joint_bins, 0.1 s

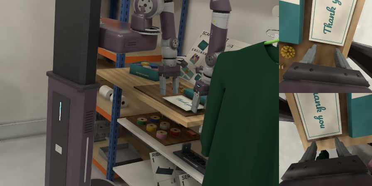R joints 62 33 57 87 35 12 7, 208 -409 37, 4 17 -98, 97 -22 0, 60. L joints -59 62 14 92 59 9 78, 256 -195 37, -4 -19 -98, -98 22 0, 60. Torso joints 808. Base. Camera -1110 -1280 568, 70 65 -30, 70 -71 10

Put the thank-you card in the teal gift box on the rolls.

128 129 130 126 129 128 127 163 128 129 129 126 129 128 127 162 128 128 128 128
